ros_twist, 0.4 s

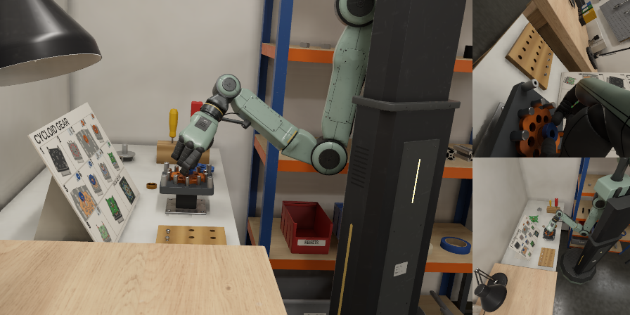R 256 388 101, 28 26 -92, -71 71 -1, 12, tips 23 34 129, 23 77 130, 8 52 81, -13 50 72. Base. Camera -864 949 487, 81 -52 -26, -52 -85 7

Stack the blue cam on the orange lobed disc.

twist: {linear: {x: 0.000, y: 0.000, z: -0.017}, angular: {x: 0.00, y: 0.00, z: 0.00}}
gripper: {position: 0.009}
thumb: {thumb_x: 0.000, thumb_y: 0.000, thumb_z: 0.000}
index: {index_x: 0.000, index_y: 0.000, index_z: 0.000}
middle: {middle_x: 0.000, middle_y: -0.001, middle_z: 0.004}
ring: {ring_x: 0.000, ring_y: -0.002, ring_z: 0.004}
cmd_vel: {linear: {x: 0.000, y: 0.000}, angular: {z: 0.000}}
